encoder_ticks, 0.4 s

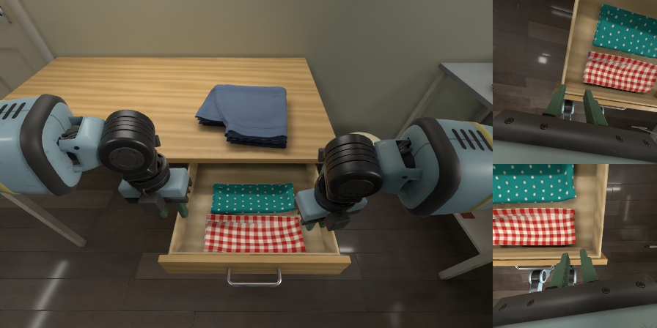R joints 114 41 -98 123 76 -83 71, 424 -150 834, 8 -1 -100, 21 -98 3, 20. L joints 119 43 -100 118 86 -78 74, 442 157 852, 2 -6 -100, -3 -100 6, 33. Torso joints 381. Base. Head 0 49. Camera 202 0 1281, 66 0 -75, 0 -100 0
3347,2510,933,3443,2914,1107,2857,20,3405,2533,911,3389,3022,1164,2891,33,381,0,0,2048,2048,2602

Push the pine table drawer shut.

3349,2444,894,3500,2829,1070,2824,20,3417,2588,917,3435,3017,1156,2886,44,381,0,0,2048,2048,2602
